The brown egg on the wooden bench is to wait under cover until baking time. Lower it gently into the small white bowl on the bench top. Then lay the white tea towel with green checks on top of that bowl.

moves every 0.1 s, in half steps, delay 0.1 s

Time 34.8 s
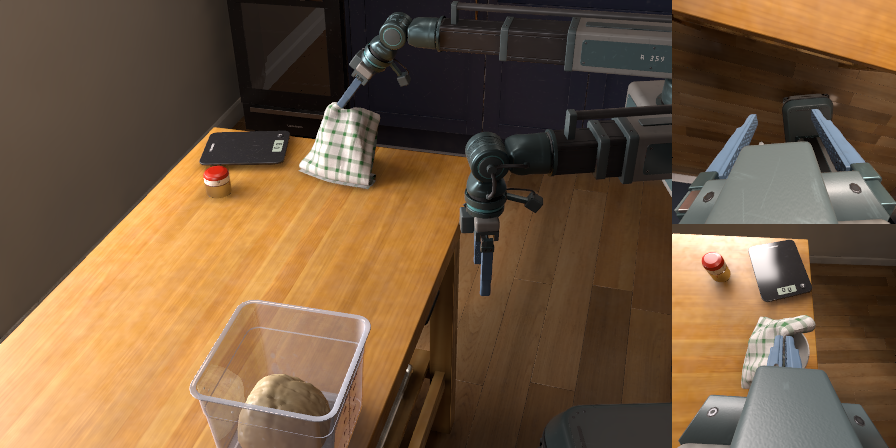C535 R491720694447581525542500591003e548669671 L553731538500600500503500600080e578669538

hold
hold
hold
R513496519
R524496541
R530496562
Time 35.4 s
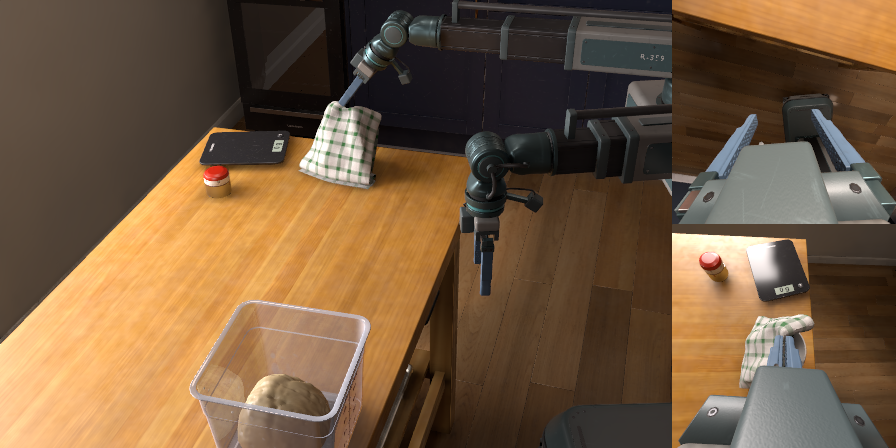C535 R493719697447581525542500591003e549668673 L553731538500600501503499600080e578668538

R536496572
R539496578
R538496574
R530496560
R523496543
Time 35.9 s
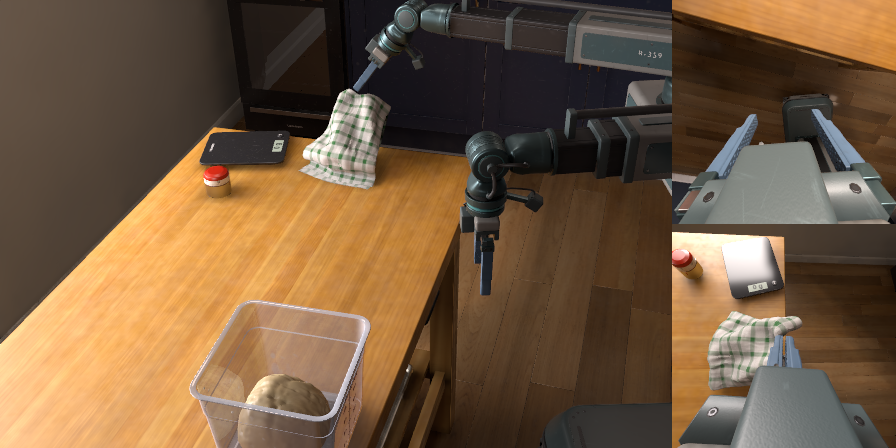C535 R502719718447581524542500591003e558668692 L553731538500600500503500600080e578668538

R515496523502502500500
hold
L502498498
hold
hold
hold
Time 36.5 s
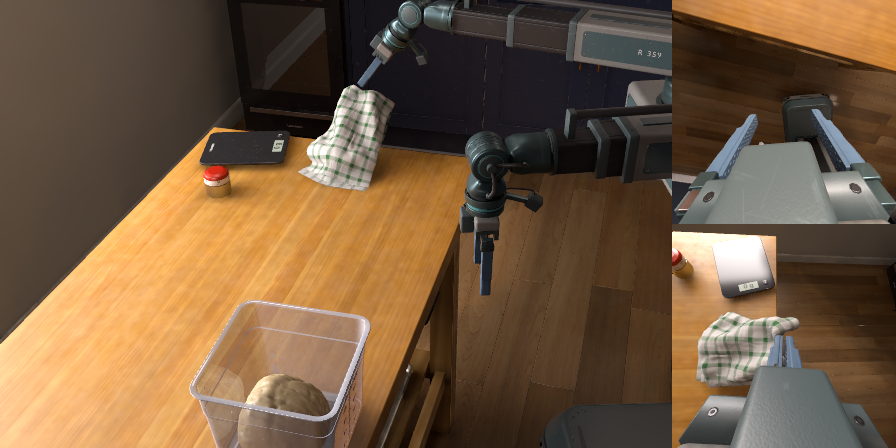C535 R504719721447581525543500590003e559668694 L553731538500600500503500600080e577668538

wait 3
R502500498 L502502498
R502512498e500516500 L502512498e500516500
R502526498e500530502 L502528500e500530500
R502542500e498540504 L502542500e500540500
R502552500e494544506 L502554500e500544500
R502552500e494544504 L502554498e500544500
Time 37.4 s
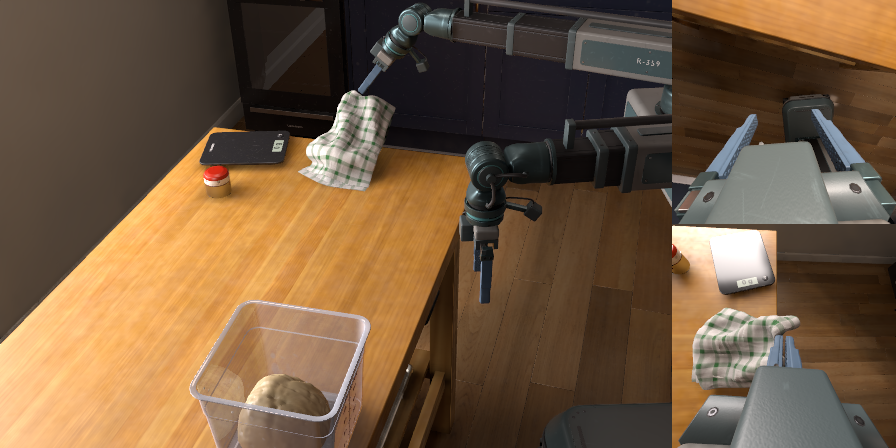C535 R504727721447581525543500590003e559677694 L553738538500600500503500600080e577677538

R502548498e498542502 L502554498e500542500
R502548498e498542502 L502554498e500542500
R502546498e500542502 L502552500e500542500
R502546498e500542502 L502552500e502542500
R502538498e504542498 L502544500e502542500
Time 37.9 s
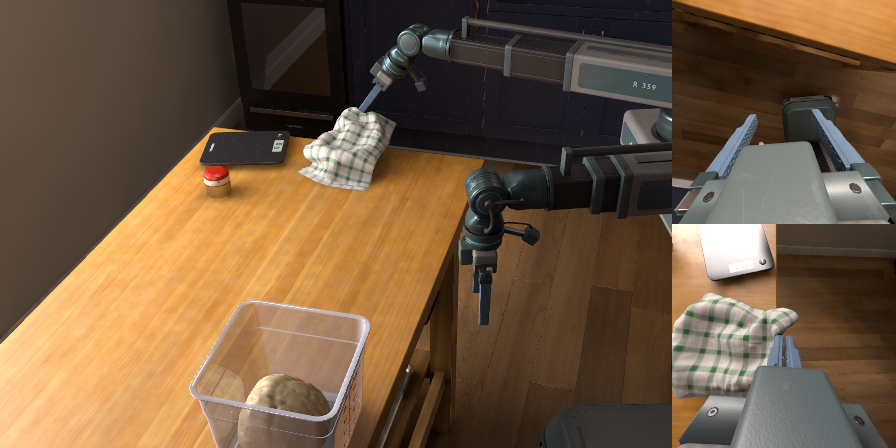C535 R504740721448582525543500590003e558689694 L552751538500600500503500600080e577689538

R502524500e506532498 L502530498e502532500
hold
hold
hold
hold
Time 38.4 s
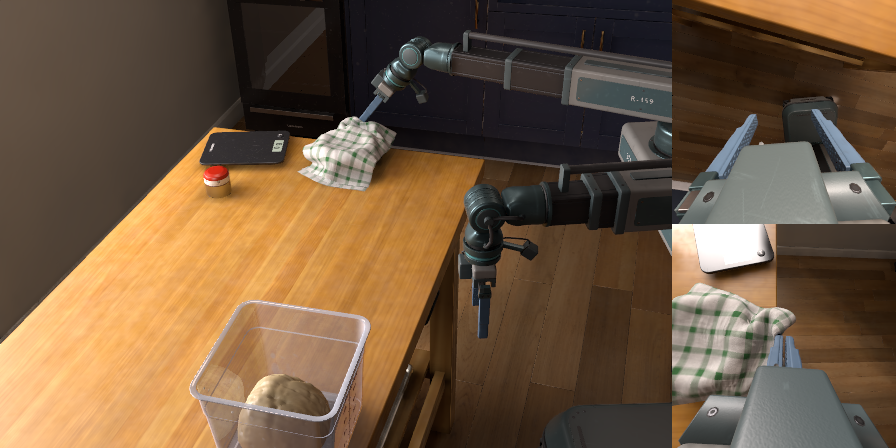C535 R504744721447581525543500590003e559693694 L553756538500600500503500600080e577693538

R502496498500500500540
R502496498500500500540
R502496498500500500540
R502496500500500500540
R502496500500500500537
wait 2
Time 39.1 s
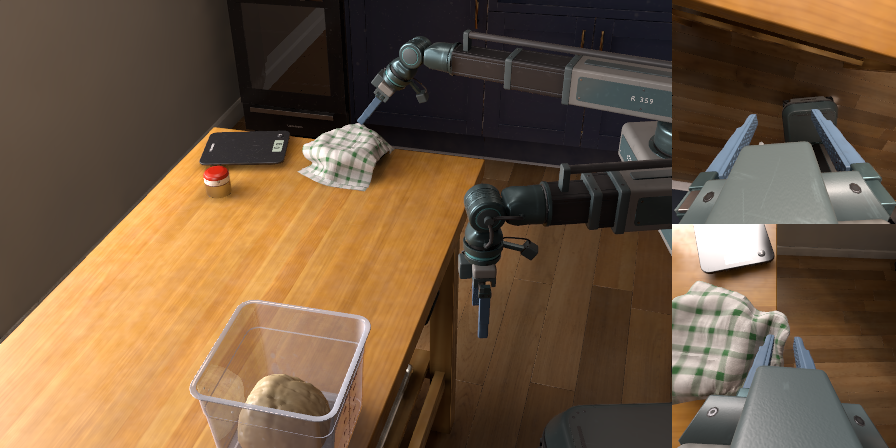C535 R504744721447581525542500591036e559693694 L553756538500600500503500600080e577693538

hold
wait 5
R502494498 L502494500
R502484498e500486500 L502484500e502486500
R502468500e502472500 L504470498e502472500
R504454500e504462500 L504454498e502462500
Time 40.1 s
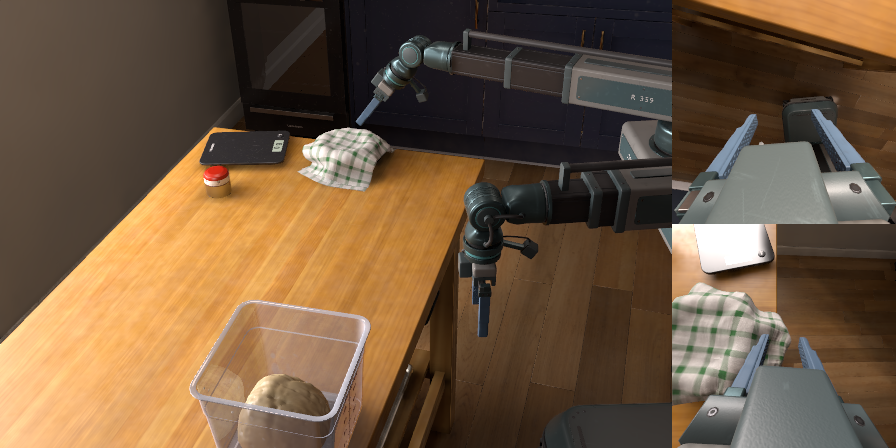C535 R504742721447581525542500591044e559690694 L553754538500600500503500600080e578690538

R504442498e508456496 L502444500e500456500
R502440498e506456496 L502442500e500456500
R502444498e504458498 L502442498e500458500
R502446500e502458500 L502442498e500458500
R502446500e502458500 L502442498e500458500
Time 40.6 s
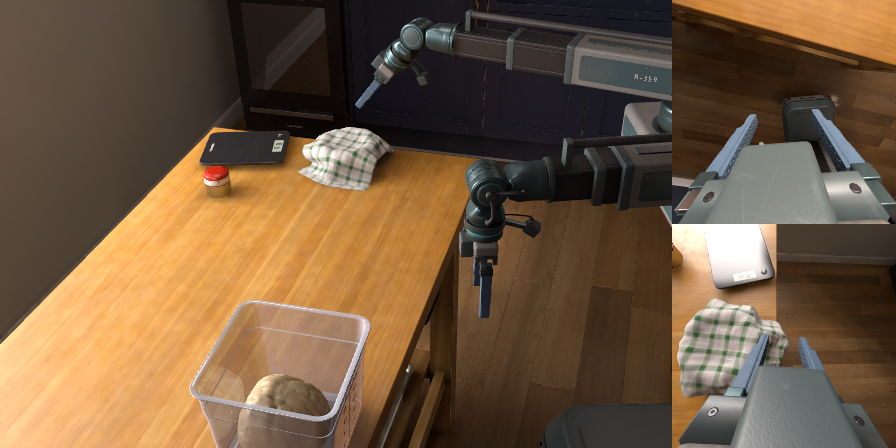C535 R504730721445580526542500591044e560680693 L553743538500600500503500600080e578680538

R502446500e502458500 L502442500e500458500
R502450498e500458500 L502446500e500458500
R502460498e494458504 L502456500e500458500
R502476498e496476504 L502474498e500476500
hold
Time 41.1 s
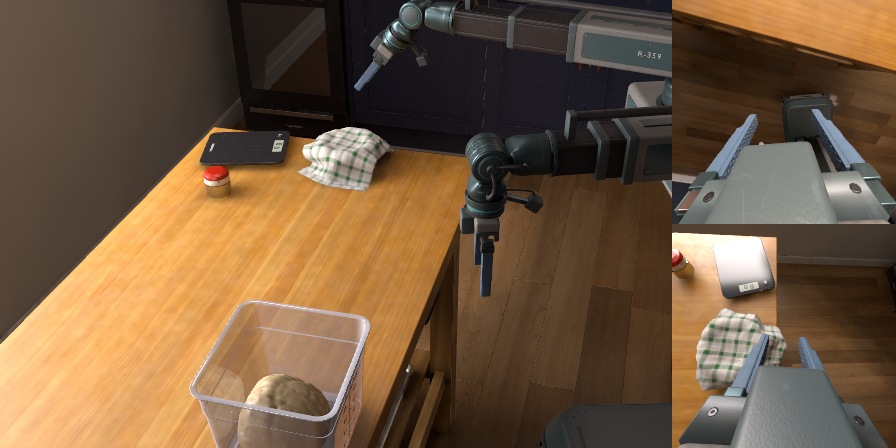C535 R504718721447581525542500591044e559667694 L553730538500600500503500600080e578667538

hold
R502498500
hold
hold
hold
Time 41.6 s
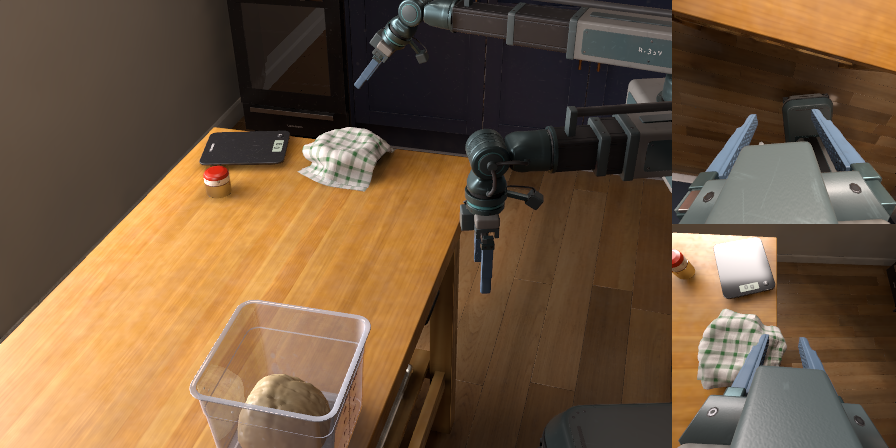C535 R504718721447581525542500591044e559667694 L553730538500600500503500600080e578667538

hold
hold
hold
hold
hold
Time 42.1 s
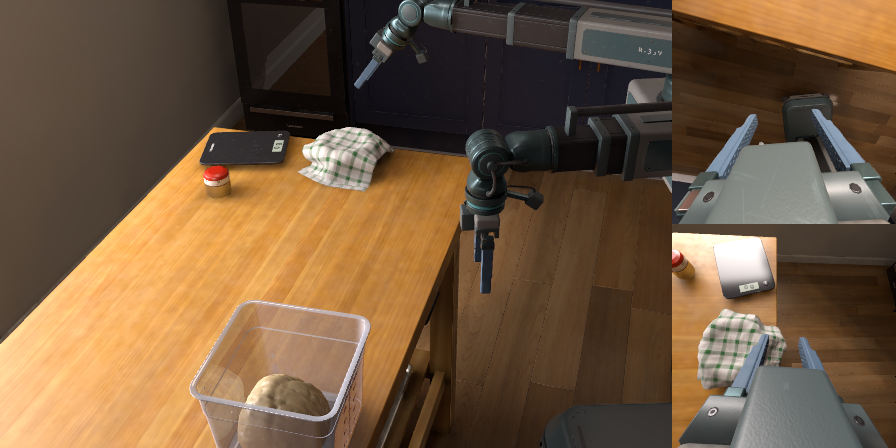C535 R504718721447581525542500591044e559667694 L553730538500600500503500600080e578667538

hold
hold
hold
hold
hold
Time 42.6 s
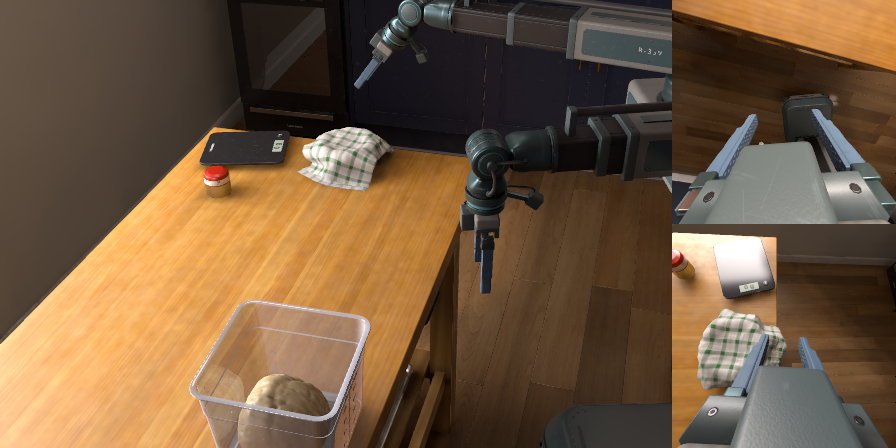C535 R504718721447581525542500591044e559667694 L553730538500600500503500600080e578667538

hold
hold
hold
hold
hold
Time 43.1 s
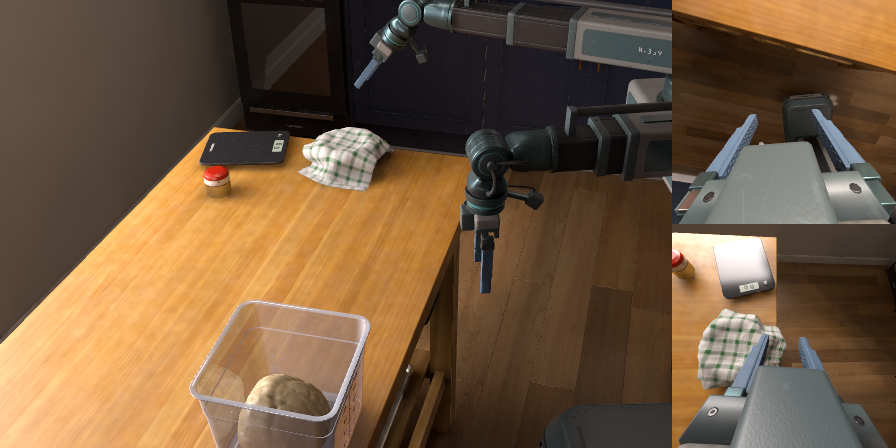C535 R504718721447581525542500591044e559667694 L553730538500600500503500600080e578667538

done
